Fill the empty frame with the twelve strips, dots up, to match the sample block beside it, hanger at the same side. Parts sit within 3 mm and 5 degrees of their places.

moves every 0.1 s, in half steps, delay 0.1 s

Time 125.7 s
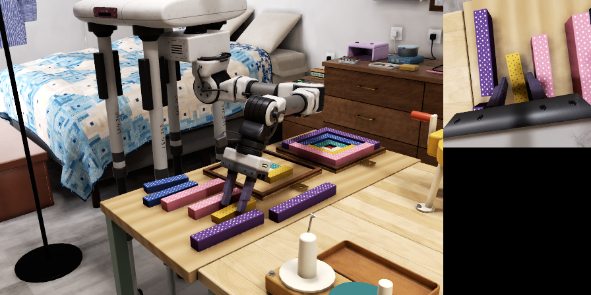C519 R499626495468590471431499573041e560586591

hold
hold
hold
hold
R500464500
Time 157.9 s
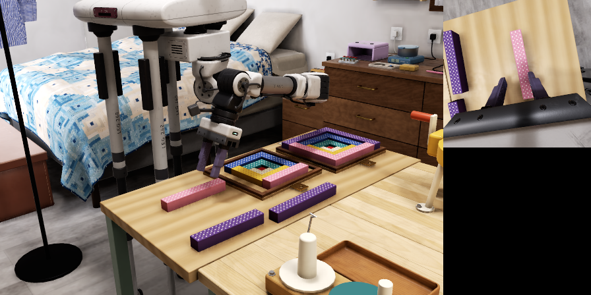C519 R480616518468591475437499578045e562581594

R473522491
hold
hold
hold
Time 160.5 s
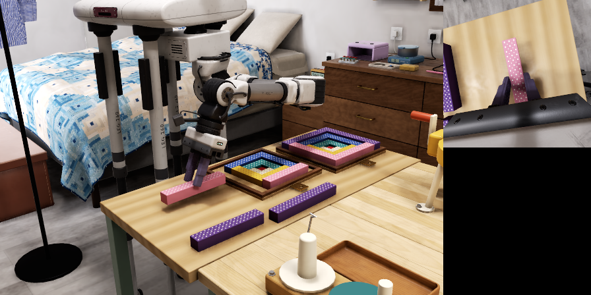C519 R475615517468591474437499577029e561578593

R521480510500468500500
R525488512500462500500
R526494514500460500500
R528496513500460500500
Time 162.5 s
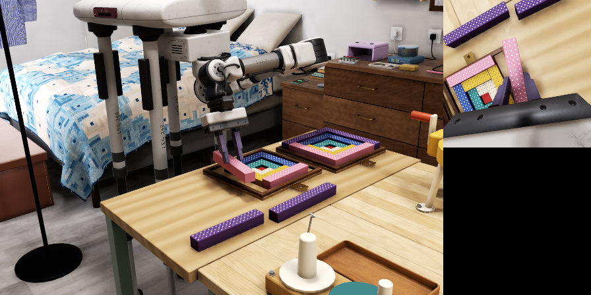C519 R503612531521591464414500450029e564556607

R518508512500472500500
R513508508500480500500
hold
hold
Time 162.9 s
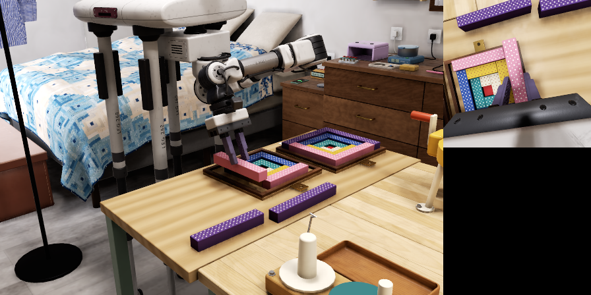C519 R506613534527591469424500435029e563555607

R500500500
hold
R500502500
R501516502
R504528502
R505526504
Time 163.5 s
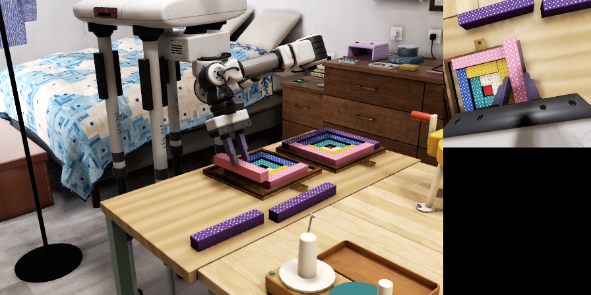C519 R507616534527591469424500435029e564556607

R505516504
R504512502
R503512501
R500512500
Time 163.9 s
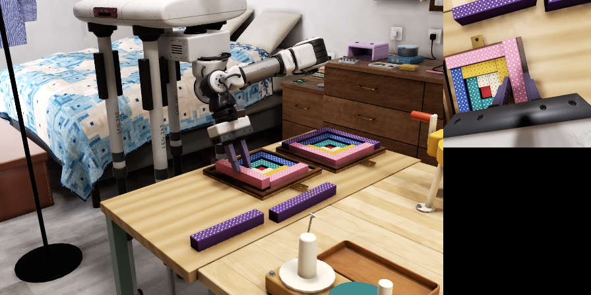C519 R508619534527591468424500435029e564557608

R500512500
R500510500
R501508497
hold
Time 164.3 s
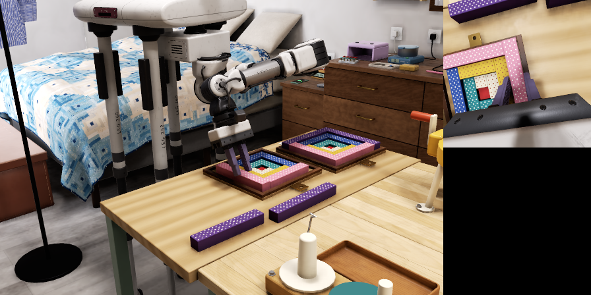C519 R508622534527591469424500435029e565558607

hold
hold
R500500500500500500517
hold
hold
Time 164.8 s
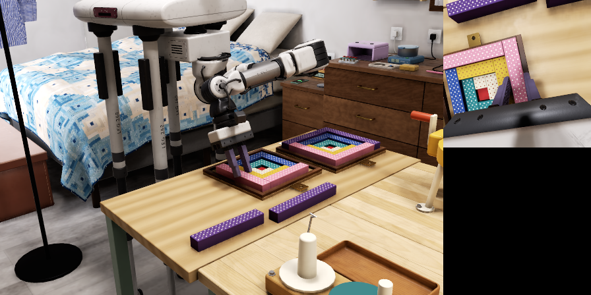C519 R508622534527591469424500435035e564558607

hold
hold
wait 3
R501472497500502500500
R500446493500506500500
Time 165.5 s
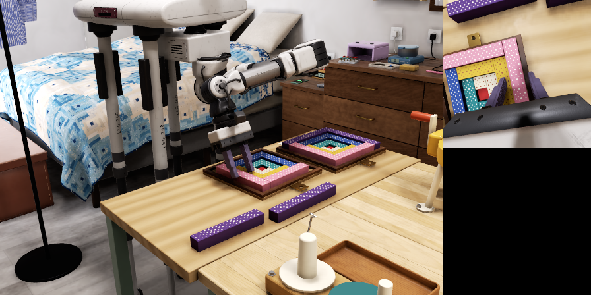C519 R508622534527591469424500435046e564558607

R497454481500514500500
R494480468500524500500
R492494455500532500500
R492494448499538498500
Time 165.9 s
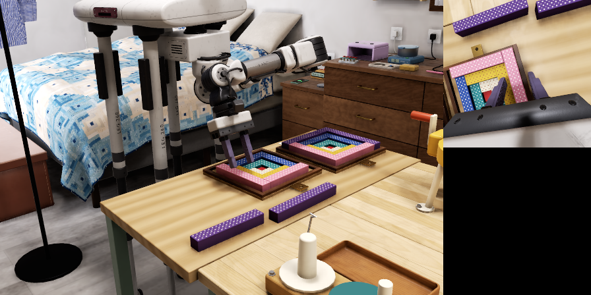C519 R507614529523591465416500445046e564557607

R490494444499540498500
R490494444498540501500
R488496446498540501500
R489496447498540501500
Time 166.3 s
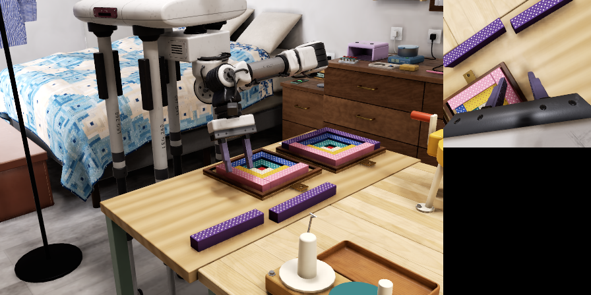C519 R504613517512591460404500471046e564561604

R489496447500542500500
R491496446500542500500
R491498446497540499500
R489500447497540499500
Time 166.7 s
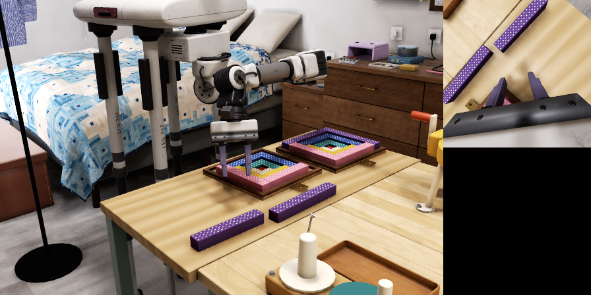C519 R502612508501591459400500497046e563565600

R489500447500540500500
R489500447500540500500
R489502447498540501500
R489504447498542501500
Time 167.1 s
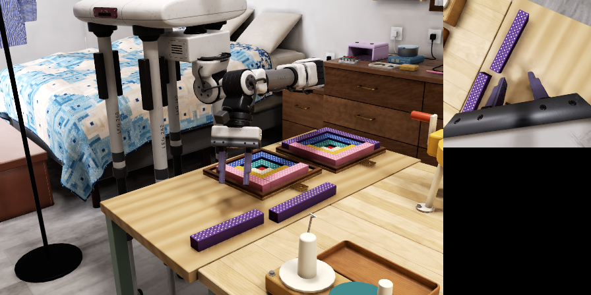C519 R500612495487591460404500529046e559571592

R492504448499542498500
R491504449499540498500
R491504449500540500500
R491506449498540501500
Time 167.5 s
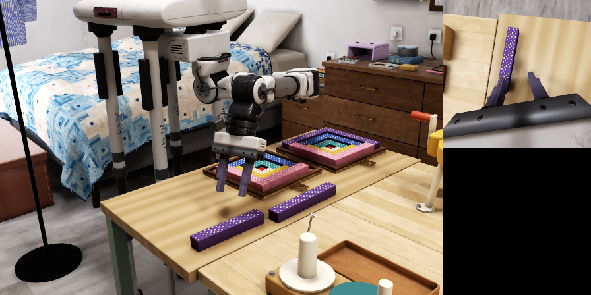C519 R497613484476591466417499556046e552576583

R492510451498538501500
R492516455499534498500
R494526466499526498500
R496532476500518500500
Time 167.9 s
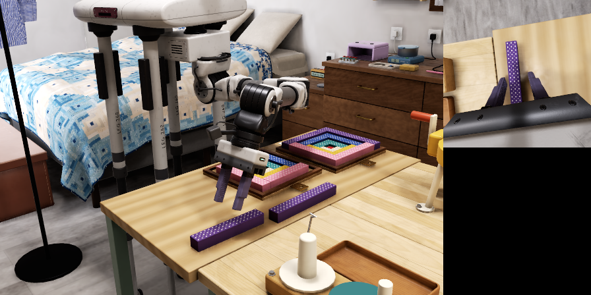C519 R495616474468591473435499576046e543580574

R500524488500510500500
hold
R500500500
hold
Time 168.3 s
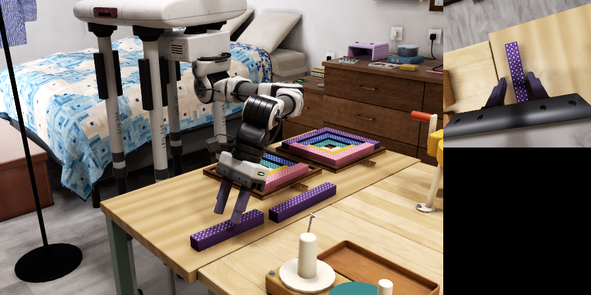C519 R495620472466591475440499580046e541581573

hold
R500508500
R501518502
R501522502
R500520500
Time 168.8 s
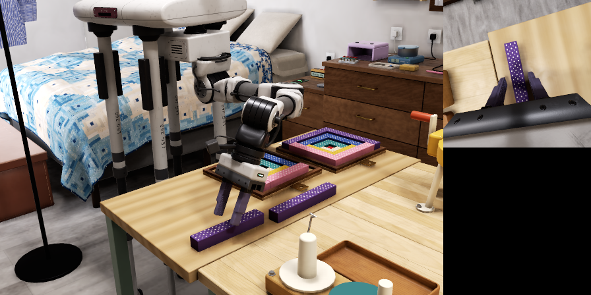C519 R495622473466591475440499580046e542583573

hold
R500504500
hold
hold
R500500500500500500460
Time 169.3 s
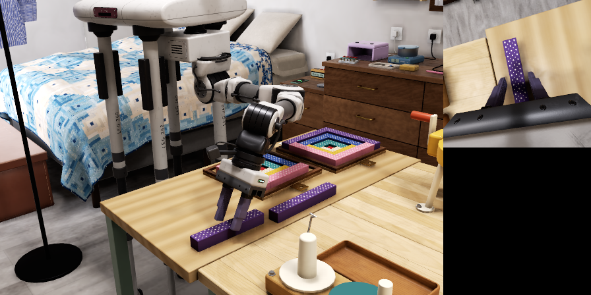C519 R495624472466591475440499580046e542584573

R500500500500500500460
R500500500500500500460
hold
R500500500500500500465
hold
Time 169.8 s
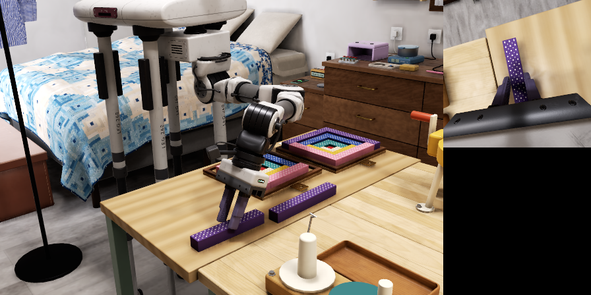C519 R495624472466591475440499580029e542584573

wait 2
R500464500
R499430506
R500430533
R504458564
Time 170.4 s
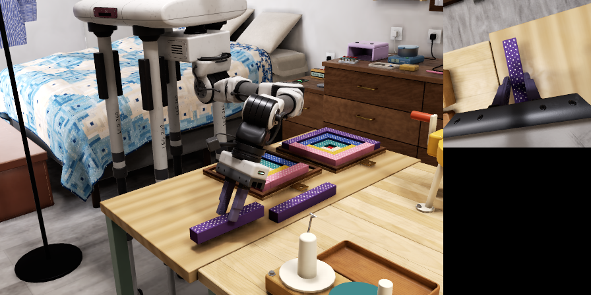C519 R495615473466591475440500580029e543578575

R507480591500498500500
R508488607e575506575
R506492615500498500500
R506494615501498502500
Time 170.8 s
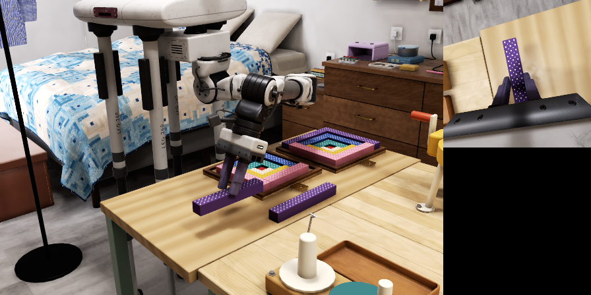C519 R497611493467591474439500579029e559578590

R506498615
R506498615501498502500
R507500617
R507502617502498499500
